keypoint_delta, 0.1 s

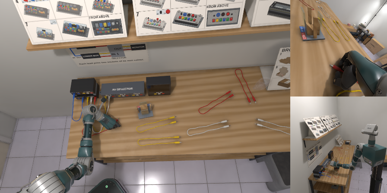R -325 1277 401, 16 97 18, 77 -1 -64, 11, tips 17 29 106, 17 66 108, 6 44 74, -10 40 66, -21 39 59. Base. Camera 1276, -9 91 42, 100 10 0

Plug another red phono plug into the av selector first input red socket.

R499505500498501500505500494t500501500i500500500m500500500r500500500l500500499 B500500500
